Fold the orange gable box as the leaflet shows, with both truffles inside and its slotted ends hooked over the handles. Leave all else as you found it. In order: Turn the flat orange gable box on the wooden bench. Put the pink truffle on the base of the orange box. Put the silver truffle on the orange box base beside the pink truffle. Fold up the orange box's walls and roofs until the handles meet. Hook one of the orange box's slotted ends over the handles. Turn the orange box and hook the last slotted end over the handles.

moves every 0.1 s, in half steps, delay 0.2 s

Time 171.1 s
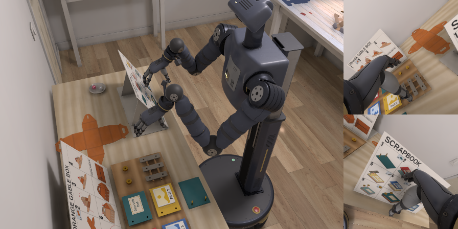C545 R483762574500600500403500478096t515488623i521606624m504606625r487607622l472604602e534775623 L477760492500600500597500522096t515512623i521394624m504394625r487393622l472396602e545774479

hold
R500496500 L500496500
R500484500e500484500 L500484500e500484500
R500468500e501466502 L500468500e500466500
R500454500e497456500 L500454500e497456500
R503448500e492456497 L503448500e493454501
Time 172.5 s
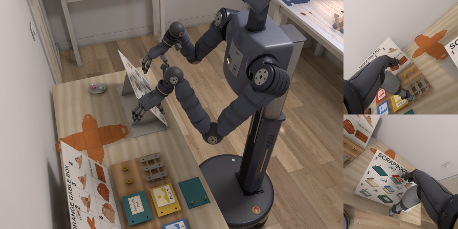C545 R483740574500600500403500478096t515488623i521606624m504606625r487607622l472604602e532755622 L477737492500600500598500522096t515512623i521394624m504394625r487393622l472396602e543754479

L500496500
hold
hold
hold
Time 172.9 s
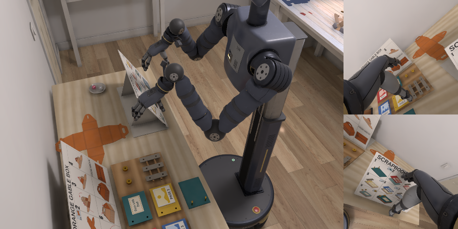C545 R483737574500600500403500478096t515488623i521606624m504606625r487607622l472604602e534750623 L477735492500600500597500522096t515512623i521394624m504394625r487393622l472396602e545749479

hold
B500500496
B500500488
B500500477
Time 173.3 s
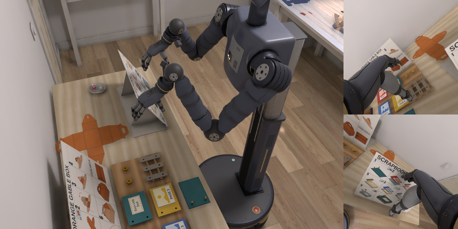C545 R482737574500600500402500478096t515488623i521606624m504606625r487607622l472604602e534750623 L477735492500600500598500522096t515512623i521394624m504394625r487393622l472396602e545749479

B500500467
R501500504 B500500457
L501498504 B500500448
B500500440
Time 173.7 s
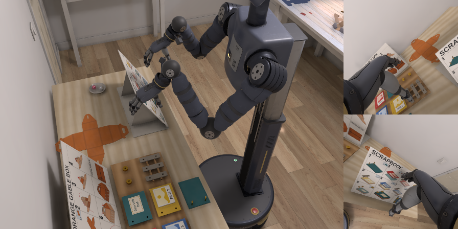C545 R485737583500600500401500486096t515488623i521606624m504606625r487607622l472604602e539750627 L473735502500600500599500515096t515512623i521394624m504394625r487393622l472396602e541749482

R501500502 B500500434
B500500429
B500500425
L501500502 B500500423
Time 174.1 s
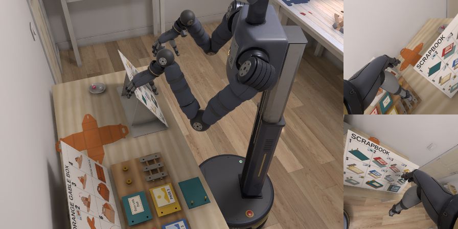C545 R496737603500600500400500504096t515488623i521606624m504606625r487607622l472604602e555750636 L468734526500600500600500496096t515512623i521394624m504394625r487393622l472396602e532749493

B500500422
L500500500 B500500422
B500500424
B500500428
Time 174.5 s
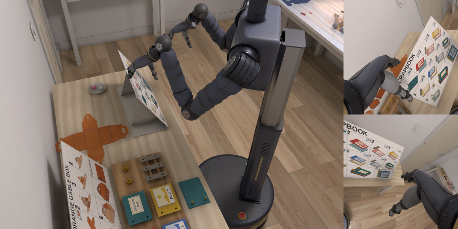C545 R513737625500600500404500528096t515488623i521606624m504606625r487607622l472604602e579750643 L468735557500600500596500472096t515512623i521394624m504394625r487393622l472396602e522749510

B500500433
B500500440
B500500448
B500500456
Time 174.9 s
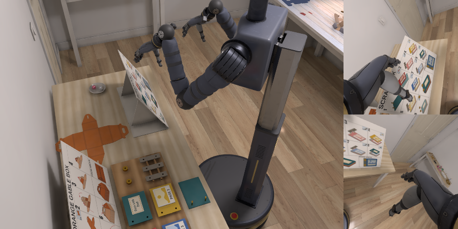C545 R536737643500600500413500550096t515488623i521606624m504606625r487607622l472604602e607750643 L476735587500600500587500450096t515512623i521394624m504394625r487393622l472396602e517749530

B500500465
L499500496 B500500475
R497500497 B500500486
L497500497
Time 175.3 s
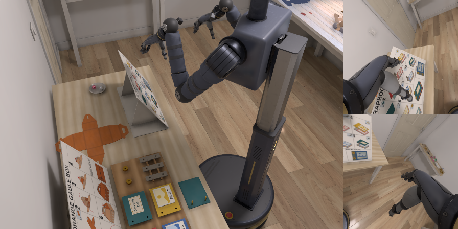C545 R547737648500600500419500559096t515488623i521606624m504606625r487607622l472604602e616750642 L481735599500600500581500441096t515512623i521394624m504394625r487393622l472396602e516749538

hold
hold
hold
hold
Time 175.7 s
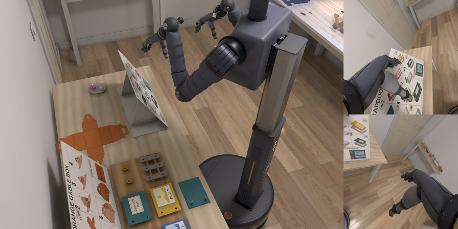C545 R548737649500600500420500560096t515488623i521606624m504606625r487607622l472604602e619750641 L482735600500600500580500440096t515512623i521394624m504394625r487393622l472396602e516749540

hold
R497498500
R490496498501496502500
R480490496505490503500e496490517
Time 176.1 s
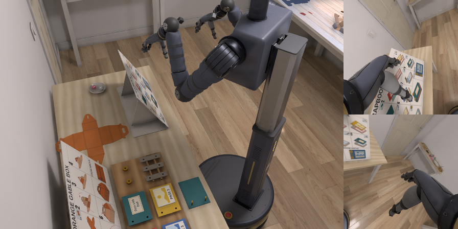C545 R548737649500600500420500560096t515488623i521606624m504606625r487607622l472604602e619750641 L482735600500600500580500440096t515512623i521394624m504394625r487393622l472396602e516749540

R471486494508484503500e495480528
R462482490510480505500e489476533
R453478485511476507500e486470539
R447476482514474507500e487462546
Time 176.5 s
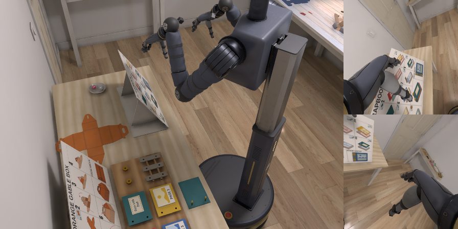C545 R543735648498600504415496552096t515488623i521606624m504606625r487607622l472604602e617748645 L482734600500600500580500440096t515512623i521394624m504394625r487393622l472396602e516749540

R448478479514470507500e488454550
R448480476514468507500e490446553
R451484476514468504500e492438555
R456490480513468502500e496430554
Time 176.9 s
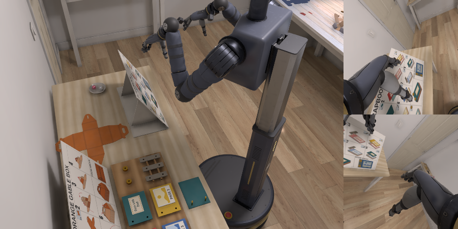C545 R531730644491599514406487532096t515488623i521606624m504606625r487607622l472604602e614739655 L482735600500600500580500440096t515512623i521394624m504394625r487393622l472396602e516749540

R463496484510468499500e503424553
R469502492509472498500e509418550
R477510501507476496500e515414545
R489514512505482496500e524414537
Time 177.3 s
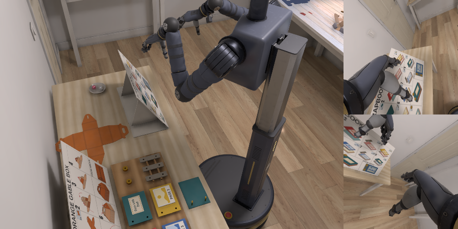C545 R521729640487597521401486506096t515488623i521606624m504606625r487607622l472604602e612720669 L482735600500600500580500440096t515512623i521394624m504394625r487393622l472396602e516749540

R497514524502488496500e532416531
R503516534498492494500e538418526
R510516542495496497500e540424516
R516512549493502498500e546428511
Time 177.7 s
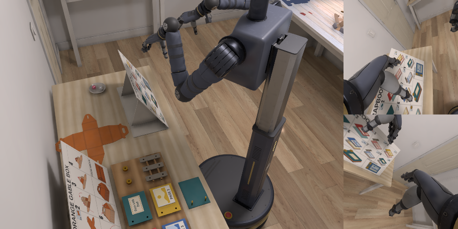C545 R520732644489597522401489496096t515488623i521606624m504606625r487607622l472604602e616706675 L482735600500600500580500440096t515512623i521394624m504394625r487393622l472396602e516749540

R520508554492506499500e549436505
R523504557489510502500e552448500
R523502557488512505500e546456495
R523500554490512506500e544464493
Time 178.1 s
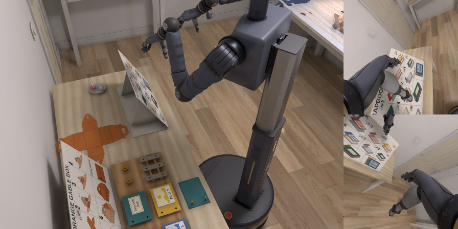C545 R523734655490598517400490498096t515488623i521606624m504606625r487607622l472604602e626690678 L482735600500600500580500440096t515512623i521394624m504394625r487393622l472396602e516749540

R523498549488512508500e540472492
R521496543488514508500e538480492
R517496538491512508500e532484491 Le502496496
R516498531492510507500e528490489
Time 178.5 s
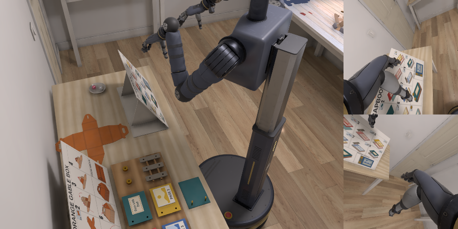C545 R528734666487599509401486509096t515488623i521606624m504606625r487607622l472604602e636682676 L482734600500600500580500440096t515512623i521394624m504394625r487393622l472396602e516750540

R512496524494508505500e522490492
R509496516495506504500
R505498509497504503500
hold
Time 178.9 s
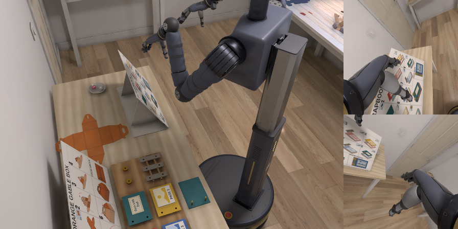C545 R531733673482598504403482517096t515488623i521606624m504606625r487607622l472604602e642679674 L482735600500600500580500440096t515512623i521394624m504394625r487393622l472396602e516750540

R500500500
hold
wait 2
B502500504
B507500513
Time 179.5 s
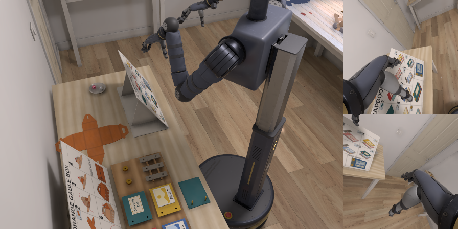C545 R532733673482598503404481519096t515488623i521606624m504606625r487607622l472604602e643679674 L482735600500600500580500440096t515512623i521394624m504394625r487393622l472396602e516749540

B512500523
R493502501 B517500533
R492502499500498500500 L492504499 B521501541
B525501549
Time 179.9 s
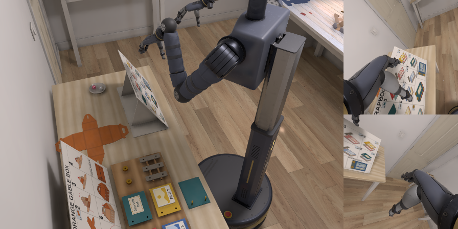C545 R523733672481598503403481514096t515488623i521606624m504606625r487607622l472604602e636679677 L477734597500600500583500444096t515512623i521394624m504394625r487393622l472396602e514749539

R496500498 L497500497 B529501555
B532502561
B535502568
B537503571
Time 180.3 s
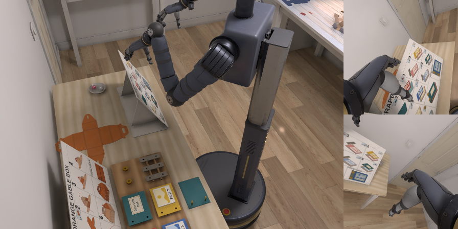C545 R493733665481598499402481498096t515488623i521606624m504606625r487607622l472604602e607679688 L459734583500600500591500458096t515512623i521394624m504394625r487393622l472396602e506750532

L497502497 B539503575
B541503577
B542503578
B542503579
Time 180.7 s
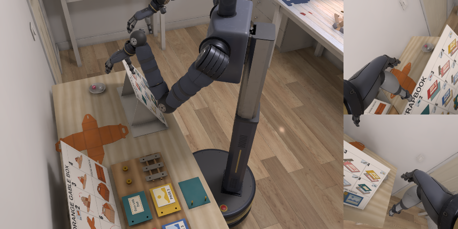C545 R453734647482598495405481476096t515488623i521606624m504606625r487607622l472604602e560679695 L438735560500600500598500479096t515512623i521394624m504394625r487393622l472396602e496750521

B541503579
B540503577
R502498496 B539503574
B537503570
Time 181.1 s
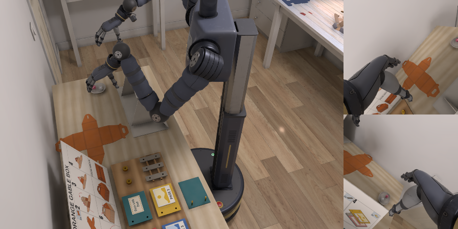C545 R415734619483598491414481453096t515488623i521606624m504606625r487607622l472604602e508679691 L422735530500600500600500504096t515512623i521394624m504394625r487393622l472396602e488750506

B534503564
B531502558
R504498502 B527502550
B523502544
